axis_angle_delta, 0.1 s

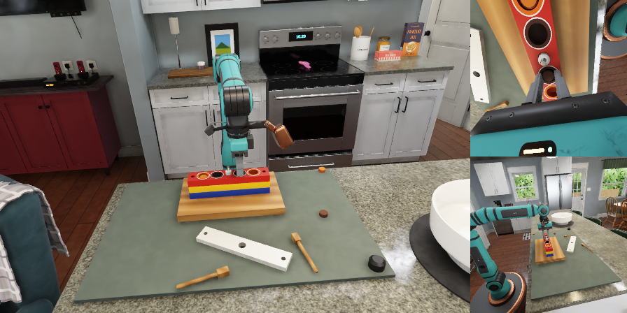R 564 175 119, 0 0 -100, -95 -30 0, 23. Base. Camera 1345 391 610, -84 -25 -48, -25 97 -5

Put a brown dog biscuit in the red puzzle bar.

position: 0.0 0.0 0.0; rotation: -0.45 0.89 0.06 0.1; gripper: 3.8
base: 0.0 0.0 0.0
